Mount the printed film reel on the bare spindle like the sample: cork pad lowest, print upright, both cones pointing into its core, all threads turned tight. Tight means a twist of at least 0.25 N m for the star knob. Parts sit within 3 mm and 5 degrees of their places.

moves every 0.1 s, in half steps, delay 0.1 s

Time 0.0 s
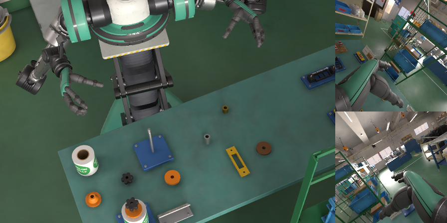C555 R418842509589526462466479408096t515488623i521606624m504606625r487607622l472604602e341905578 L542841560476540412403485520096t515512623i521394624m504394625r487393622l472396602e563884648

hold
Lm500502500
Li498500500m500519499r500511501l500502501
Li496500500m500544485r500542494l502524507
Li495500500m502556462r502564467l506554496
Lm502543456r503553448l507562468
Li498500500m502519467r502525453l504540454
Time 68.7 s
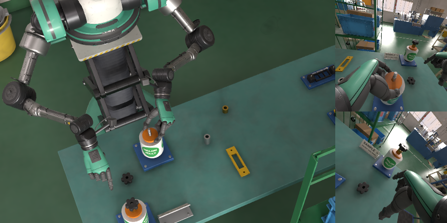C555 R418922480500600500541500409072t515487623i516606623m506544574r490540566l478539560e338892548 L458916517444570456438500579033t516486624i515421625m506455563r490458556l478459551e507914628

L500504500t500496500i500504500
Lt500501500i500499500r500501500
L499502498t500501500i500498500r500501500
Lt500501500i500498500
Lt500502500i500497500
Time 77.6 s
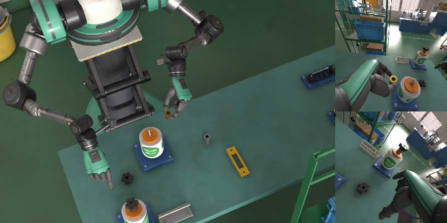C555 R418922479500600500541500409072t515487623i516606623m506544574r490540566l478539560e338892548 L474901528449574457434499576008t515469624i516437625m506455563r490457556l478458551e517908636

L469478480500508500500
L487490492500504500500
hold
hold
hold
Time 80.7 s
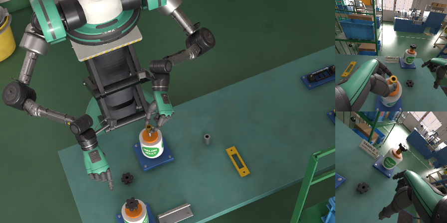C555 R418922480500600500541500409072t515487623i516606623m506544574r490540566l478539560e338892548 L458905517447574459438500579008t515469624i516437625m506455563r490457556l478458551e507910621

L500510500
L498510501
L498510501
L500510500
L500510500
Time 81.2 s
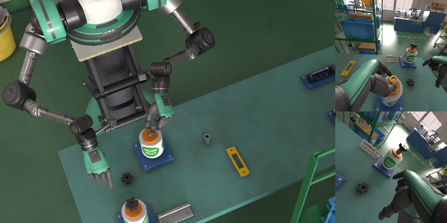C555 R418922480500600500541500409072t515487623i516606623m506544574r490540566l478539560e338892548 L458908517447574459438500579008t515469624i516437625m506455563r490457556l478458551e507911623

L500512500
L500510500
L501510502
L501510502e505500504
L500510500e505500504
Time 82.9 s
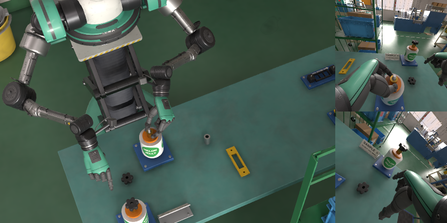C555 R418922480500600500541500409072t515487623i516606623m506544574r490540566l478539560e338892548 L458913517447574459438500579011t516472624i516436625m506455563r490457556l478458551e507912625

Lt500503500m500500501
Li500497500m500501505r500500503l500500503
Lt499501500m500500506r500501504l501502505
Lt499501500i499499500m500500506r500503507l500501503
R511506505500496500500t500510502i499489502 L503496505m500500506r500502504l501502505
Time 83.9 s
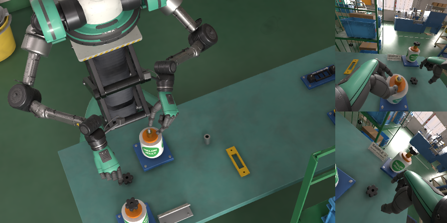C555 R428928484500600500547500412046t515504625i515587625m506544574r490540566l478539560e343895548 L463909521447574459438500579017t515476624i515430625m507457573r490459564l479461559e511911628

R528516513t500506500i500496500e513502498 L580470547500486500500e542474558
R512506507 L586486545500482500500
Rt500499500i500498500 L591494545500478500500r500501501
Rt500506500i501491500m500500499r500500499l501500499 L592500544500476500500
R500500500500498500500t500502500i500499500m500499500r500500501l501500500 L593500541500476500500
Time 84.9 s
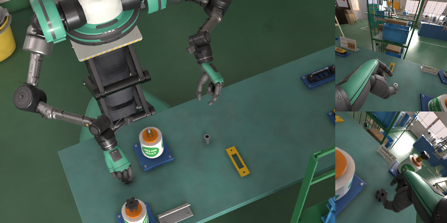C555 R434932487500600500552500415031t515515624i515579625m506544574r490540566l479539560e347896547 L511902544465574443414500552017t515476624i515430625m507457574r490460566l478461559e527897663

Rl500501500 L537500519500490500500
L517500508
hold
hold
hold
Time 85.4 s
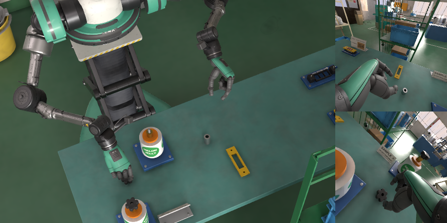C555 R434932487500600500552500415033t515513625i515580625m506544575r490540567l478539560e347896547 L520902548470574440411500545017t515476624i515430625m507457574r490460566l478461559e527894668

R498508501500512500500
R498518501500522500500
R501524502500526500500
R500524500500528500500
R501528502500524500500
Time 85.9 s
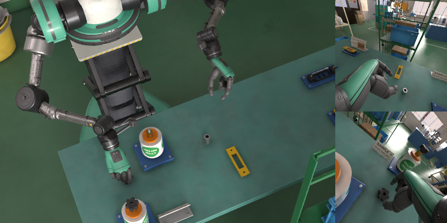C555 R434936487500600501538500407033t515513625i515580625m506544575r490540567l478539560e349898548 L520902548470574440411500545017t515476624i515430625m507457574r490460566l478461559e527894668

R501532502500518500500
R498534501
R498532501
R500522500
hold
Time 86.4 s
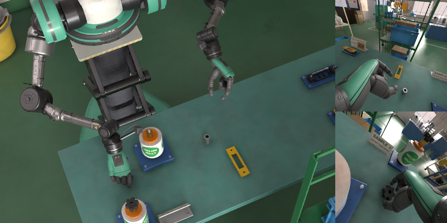C555 R434944487500600501527501404033t515513625i515580625m506544575r490540567l478539560e351902550 L520902548470574440411500545017t515476624i515430625m507457574r490460566l478461559e527894668

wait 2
R498500501t500505500i500495500
hold
Rt500505500
R500500500t500505500i500495500
R500502500i500495500
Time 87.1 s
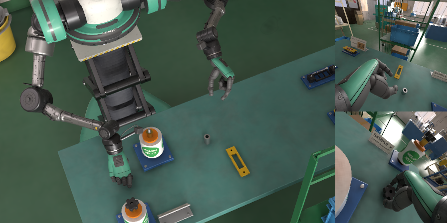C555 R434945487500600501528501404027t515518625i515576625m506544575r490540567l478539560e351902550 L520902548470574440411500545017t515476624i515430625m507457574r490460566l478461559e527894668

Rt500504500i500495500
Rt500505500i500495500
Rt500505500i500495500
Rt500503499i500497499m500500499r500500499
Rt501508498i501491498m500500497r500500497l501500498
Rt501514496i502486496
R500490500m500500497r500500497l501500497
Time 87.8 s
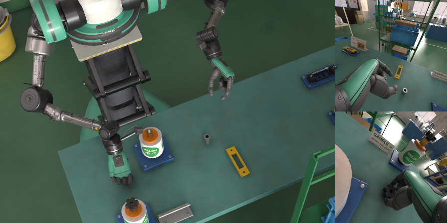C555 R434945487500600501528501404020t515522625i515570625m506544574r490540566l478539559e351902550 L520902548470574440411500545017t515476624i515430625m507457574r490460566l478461559e527894668

R498478501t500515497i501486497m500500497r500500497
R500460500m500500497r500500497l501500498
R502446503500498500500t501514497m500500497r500500497l500500498
R511432512500488500500m500500497r500500497l500500498e494476485
R519424521500476500500e496472483
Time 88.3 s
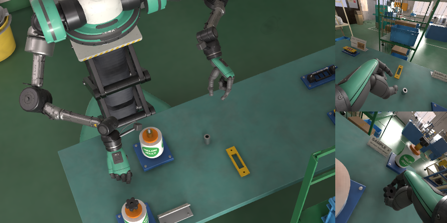C555 R435938487500600501528501404018t515524624i515570625m506544569r490540561l479540555e351900549 L520902548470574440411500545017t515476624i515430625m507457574r490460566l478461559e527894668

R525422526500468500500i502485496m500500497r500501497l500501498e500474486
R526422528500466500500e503474486
R527422530500466500500m500500497l500501498e507474486
R530422530502466499500e512472485
R529422531502464499500m500501498r500501499l500501498
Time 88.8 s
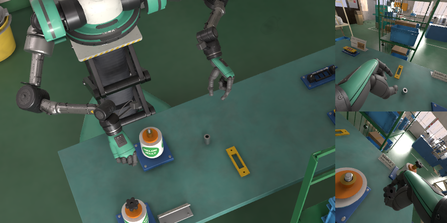C555 R441917494500600500554500416018t515523624i515570625m507544565r490541558l478541553e351893545 L520902548470574440411500545017t515476624i515430625m507457574r490460566l478461559e527894668

R527422530500464500500
R529422531500466500500
R529424531502466499500r499501499
R527434530502466499500
R527450530500466500500
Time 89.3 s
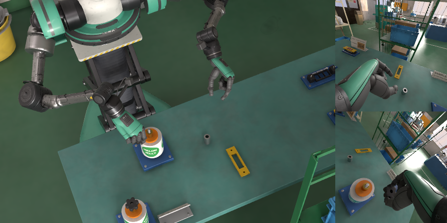C555 R449896503500600500578500438019t515523624i515570625m507545563r490542557l478542551e357885541 L520902548470574440411500545017t515476624i515430625m507457574r490460566l478461559e527894668

R527482530500466500500
R525510526502468499500
R520522523502476499500
R513520515500484500500
R506514508500490500500
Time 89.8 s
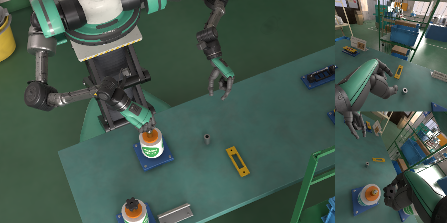C555 R456892510500600500593500463019t515523624i515570625m507545563r490542556l478542551e362884540 L520902548470574440411500545017t515476624i515430625m507457574r490460566l478461559e527894668

R502504503
hold
hold
R503512512
R508526526
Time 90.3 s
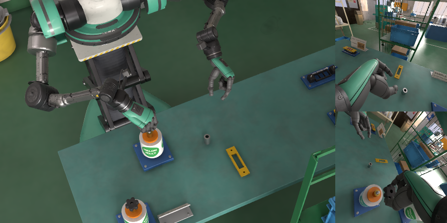C555 R457894511500600500595500467019t515523624i515570625m507545563r490542556l478542551e362885541 L520902548470574440411500545017t515476624i515430625m507457574r490460566l478461559e527894668

R507530524
R503526515
R500516507
R499506503
hold
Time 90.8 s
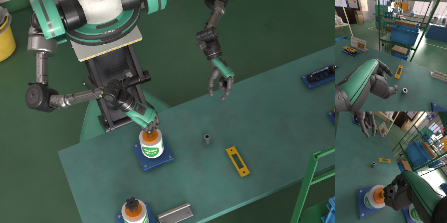C555 R458900516500600500595500467019t515523624i515570625m507545563r490542556l478542551e361889542 L520902548470574440411500545017t515476624i515430625m507457574r490460566l478461559e527894668

Rt500514497r500501500
hold
R500504500
R501508502
R501510502
R500510500
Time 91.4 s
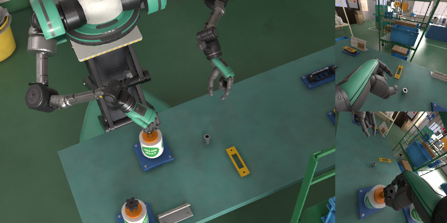C555 R458902516500600501595500467019t514523624i515570625m507545563r490543556l478542551e361889542 L520902548470574440411500545017t515476624i515430625m507457574r490460566l478461559e527894668

R500510500
R500512500
R500510500
R498510501
hold
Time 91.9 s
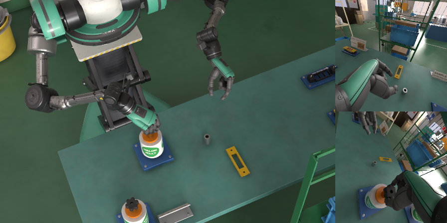C555 R458904516500600500595500467019t514523624i515569625m507545563r490543556l478542551e360890543 L520902548470574440411500545017t515476624i515430625m507457574r490460566l478461559e527894668

R501504502
hold
R500500500
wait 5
Rt502514497i502487497
R498500501t501507499i501494499
R497498502t500499500i500501500
R497498502
R497498502t500498500i500501500
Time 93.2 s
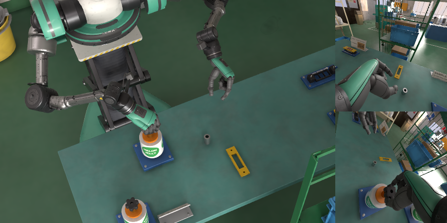C555 R458904516500600500595500467019t514523624i515571625m507545563r490543556l478542551e360891543 L520902548470574440411500545017t515476624i515430625m507457574r490460566l478461559e527894668

R494496502t500497500i500501500
R492496503t500496500i500502500
R491494504t501493500i501506500m500499505r500500503l500499501
R489494502i501506500m500499506r500500504l501498505
R492496503m500500507r500499503l500499504
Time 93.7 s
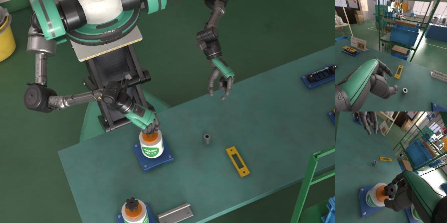C555 R457904517500600500595500467027t514518624i514577626m507544564r490543557l478541551e359891543 L520902548470574440411500545017t515476624i515430625m507457574r490460566l478461559e527894668

R497498502i500502500m500500506r500498506l500499503
Rm500500505r500499504l501498503
Ri500499499l501498503
R499498498i500498499m500500502r500500502
R488498486l500500502
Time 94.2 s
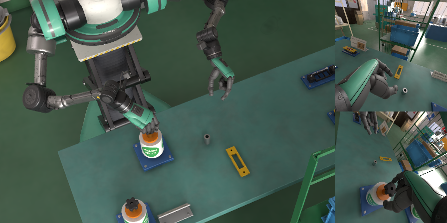C555 R456903517500600500595500467033t515514624i515582625m507544573r490541564l479538557e358891543 L520902548470574440411500545017t515476624i515430625m507457574r490460566l478461559e527894668

R475500478i500497500
R465500480r500499501
R458500492l500501501
R461500507i500493500r500499501
R470502523i501492501
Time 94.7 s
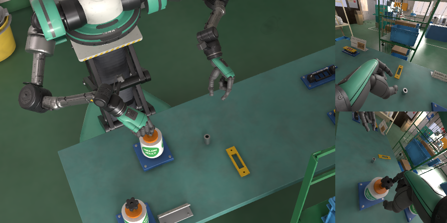C555 R450903513501600500595499467035t515514624i514585625m507544574r490540566l478538559e353891543 L520902548470574440411500545017t515476624i515430625m507457574r490460566l478461559e527894668

R484500537i502491501
R500500546i503492501
R516502545i503496500
R529502539
R538502525i501504500
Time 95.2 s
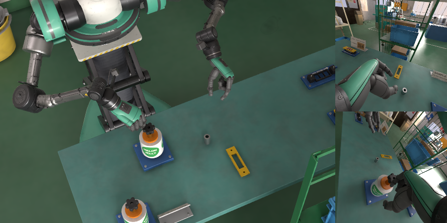C555 R446903521501600500594499467028t515514624i515572625m507544574r490540566l478539559e349892545 L520902548470574440411500545017t515476624i515430625m507457574r490460566l478461559e527894668

R542502508i501507500
R536502492i500508501
R528502476i499509501
R514500467i499507500
R499500460i498506500
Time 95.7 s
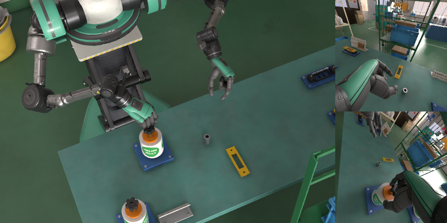C555 R456904522500600501595500468031t515514624i517577626m507544574r490540566l478539559e357892544 L520902548470574440411500545017t515476624i515430625m507457574r490460566l478461559e527894668

R485502460
R474502465
R464500479i498498500
R458500492
R461500510i499494499
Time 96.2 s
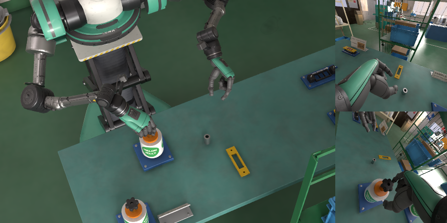C555 R452904513500600501595500468035t515514624i515586626m507544574r490540566l478539559e355891543 L520902548470574440411500545017t515476624i515430625m507457574r490460566l478461559e527894668

R470500523i500492499
R486500536i501491499
R502500545i502492500
R519500545i502496500
R531500539i502501501
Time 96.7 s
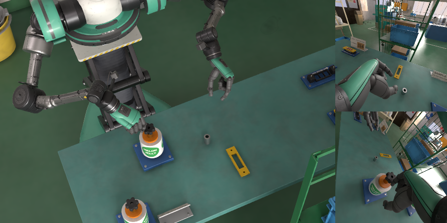C555 R445904518501600500594499466030t515514624i514575624m507544574r490540566l478539559e348892545 L520902548470574440411500545017t515476624i515430625m507457574r490460566l478461559e527894668

R540502526i502505501
R543502510i501508502
R538502491i500508501
R529502478i500508501
R515500468i499507500
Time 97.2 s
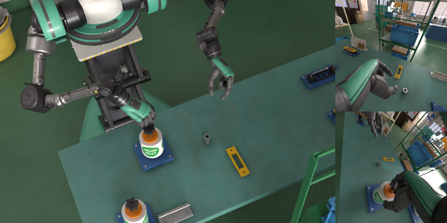C555 R454904523500600500595500468030t515514624i516576626m507544574r490540566l478539559e356893544 L520902548470574440411500545017t515476624i515430625m507457574r490460566l478461559e527894668

R500500461
R486500461i498504500
R475500466
R465500478
R459500494i498497499e463496503
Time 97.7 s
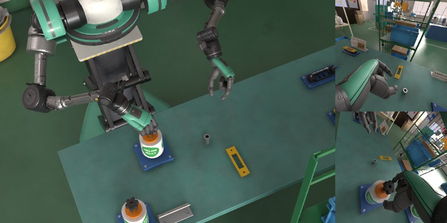C555 R453904514500600500595500468035t515514624i516585626m507544574r490540566l478539559e357891543 L520902548470574440411500545017t515476624i515430625m507457574r490460566l478461559e527894668

R463500510i499494499
R472500524i500492499
R485500535i502491500
R500500546i502491500
R518500548i502495500
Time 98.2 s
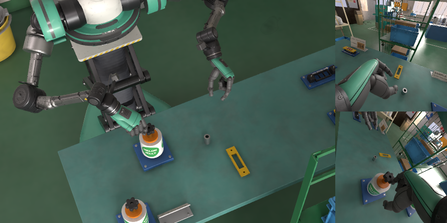C555 R445904516501600500594499466033t515514624i513581625m507544574r490540566l478539559e348892545 L520902548470574440411500545017t515476624i515430625m507457574r490460566l478461559e527894668

R531502542i502500500
R541502525i502504501
R544502508i501507501
R538502491i500508501
R528500476i500508501
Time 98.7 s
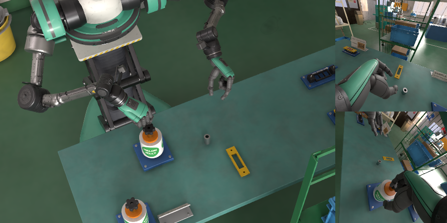C555 R452904524500600500595500467029t515514624i516573625m507544574r490540566l478539559e354893544 L520902548470574440411500545017t515476624i515430625m507457574r490460566l478461559e527894668

R515500468i499507501
R502500464i499506501
R498500475
hold
Ri498499499
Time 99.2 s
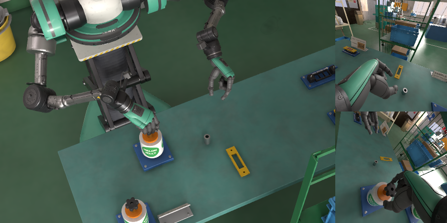C555 R456904517500600501595500468034t515514624i516583626m507544574r490540566l478539559e358891543 L520902548470574440411500545017t515476624i515430625m507457574r490460566l478461559e527894668

hold
Ri499497499
R497500499
R490500490i500495500
R480500477
R468500478i499493500
R461500488i500493500
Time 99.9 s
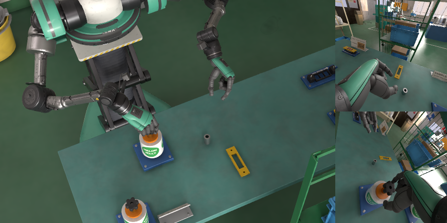C555 R454904515500600500595500468034t515514624i515584625m507544574r490540566l478539559e357891543 L520902548470574440411500545017t515476624i515430625m507457574r490460566l478461559e527894668

R461500503i500492500
R467500515i501492499
R480500528
R491500537i502494500
R506498542i502497500
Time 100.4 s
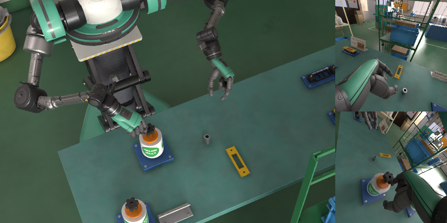C555 R445905515501600500594500467031t515514624i514577625m507544574r490540566l478539559e349892545 L520902548470574440411500545017t515476624i515430625m507457574r490460566l478461559e527894668

R518500541i502500501
R530500533i502503501
R537502523i501506501
R539502507i500508501
R536502492i500509501
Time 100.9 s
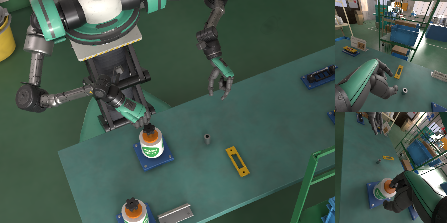C555 R450904524500600500594500467028t515514624i516572625m507544574r490540566l478539559e352893545 L520902548470574440411500545017t515476624i515430625m507457574r490460566l478461559e527894668

R527500479i499509500
R517500472i499508500
R504500466
R494500463i499504500
R500502476
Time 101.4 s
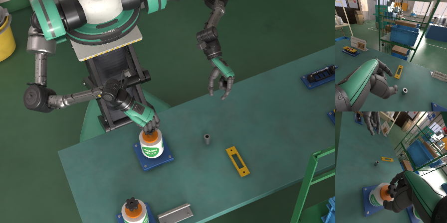C555 R456905519500600501595500468033t515514624i516582626m507544574r490540566l478539559e358892544 L520902548470574440411500545017t515476624i515430625m507457574r490460566l478461559e527894668

R514504493500498500500i498498500
R516504502500468500500i499496500
R507502503500432500500i500496500
R500500500499412498500
R500498500499406498500i500498500
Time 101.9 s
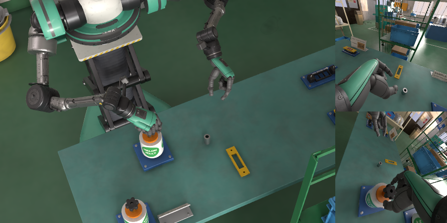C555 R458906516499600501600501492033t515514624i515581626m507544574r490540566l478539559e362890543 L520902548470574440411500545017t515476624i515430625m507457574r490460566l478461559e527894668

R500500500500404500500i500499500
R500500500500404500500
R501500502502404499500e577438496
R501500502502408499500e577416499
R499498498499438498500
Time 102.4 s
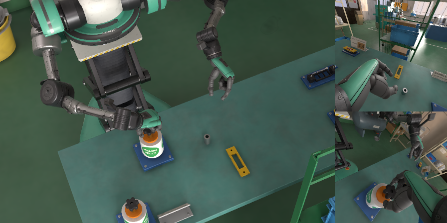C555 R458906516500600501568499573032t515514624i515580626m507544574r490540566l478539559e379880541 L520902548470574440411500545017t515476624i515430625m507457574r490460566l478461559e527894668

R498496497499476498500
hold
hold
hold
hold
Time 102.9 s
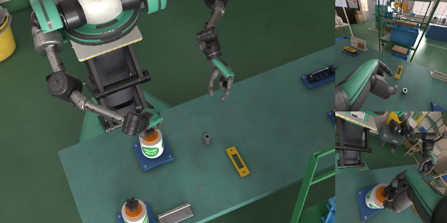C555 R458905516501600501545499589032t515514624i515580626m507544574r490540566l478539559e386872542 L520902548470574440411500545017t515476624i515430625m507457574r490460566l478461559e527894668

hold
R502502499
hold
hold
R498500501498504501500t500501500i500498500
